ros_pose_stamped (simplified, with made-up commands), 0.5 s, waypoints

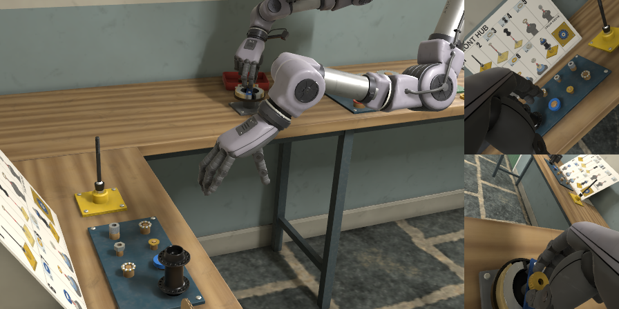R 354 -380 865, 6 1 -100, 54 84 4, 21, tips 16 27 124, 22 63 124, 5 63 125, -12 43 56, -28 40 51. L 592 424 959, 0 0 -100, -100 0 0, 96, tips 15 12 123, 26 -105 124, 5 -106 125, -16 -106 122, -40 -102 103. Base. Camera 860 1470 1524, -22 -88 -43, -97 22 5
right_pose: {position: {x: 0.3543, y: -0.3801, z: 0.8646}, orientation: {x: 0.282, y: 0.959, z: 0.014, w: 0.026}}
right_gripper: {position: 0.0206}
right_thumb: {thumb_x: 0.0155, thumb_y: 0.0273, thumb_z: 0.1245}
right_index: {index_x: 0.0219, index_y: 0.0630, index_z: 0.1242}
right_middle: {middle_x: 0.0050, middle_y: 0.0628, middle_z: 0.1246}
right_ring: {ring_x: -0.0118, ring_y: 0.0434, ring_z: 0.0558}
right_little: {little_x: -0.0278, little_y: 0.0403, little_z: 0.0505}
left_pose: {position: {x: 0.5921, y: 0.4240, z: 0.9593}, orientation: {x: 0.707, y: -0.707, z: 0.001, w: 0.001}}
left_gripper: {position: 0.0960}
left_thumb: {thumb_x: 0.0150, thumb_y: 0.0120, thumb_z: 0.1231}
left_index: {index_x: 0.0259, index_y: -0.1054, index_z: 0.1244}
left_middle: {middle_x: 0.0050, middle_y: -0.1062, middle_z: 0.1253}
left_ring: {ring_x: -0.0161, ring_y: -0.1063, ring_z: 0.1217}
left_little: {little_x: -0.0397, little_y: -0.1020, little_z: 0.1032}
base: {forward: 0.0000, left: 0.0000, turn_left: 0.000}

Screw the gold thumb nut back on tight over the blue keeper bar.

right_pose: {position: {x: 0.3578, y: -0.3803, z: 0.8634}, orientation: {x: 0.730, y: 0.682, z: 0.000, w: 0.035}}
right_gripper: {position: 0.0057}
right_thumb: {thumb_x: 0.0174, thumb_y: 0.0473, thumb_z: 0.1185}
right_index: {index_x: 0.0215, index_y: 0.0577, index_z: 0.1232}
right_middle: {middle_x: 0.0050, middle_y: 0.0552, middle_z: 0.1217}
right_ring: {ring_x: -0.0117, ring_y: 0.0434, ring_z: 0.0559}
right_little: {little_x: -0.0275, little_y: 0.0399, little_z: 0.0509}
left_pose: {position: {x: 0.5926, y: 0.4247, z: 0.9597}, orientation: {x: 0.707, y: -0.707, z: 0.000, w: 0.000}}
base: {forward: -0.0001, left: 0.0000, turn_left: 0.000}
